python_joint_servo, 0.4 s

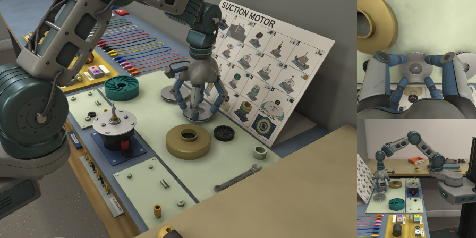R joints 50 -49 39 84 0 56 -34, 618 -133 839, 0 0 -100, 84 55 0, 69, tips 0 -44 156, 41 0 157, 0 44 156, -47 0 157. Torso joints 538. Base. Camera 22 -642 1349, 58 57 -58, 71 -71 1
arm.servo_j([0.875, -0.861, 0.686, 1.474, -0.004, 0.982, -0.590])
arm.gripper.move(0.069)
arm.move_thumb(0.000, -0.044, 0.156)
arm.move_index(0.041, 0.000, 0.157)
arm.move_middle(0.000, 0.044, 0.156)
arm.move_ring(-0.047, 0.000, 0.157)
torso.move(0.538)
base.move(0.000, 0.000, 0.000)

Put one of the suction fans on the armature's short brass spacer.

arm.servo_j([0.885, -0.880, 0.606, 1.510, 0.000, 1.025, -0.584])
arm.gripper.move(0.054)
arm.move_thumb(0.000, -0.038, 0.155)
arm.move_index(0.025, 0.000, 0.152)
arm.move_middle(0.000, 0.033, 0.154)
arm.move_ring(-0.033, 0.000, 0.154)
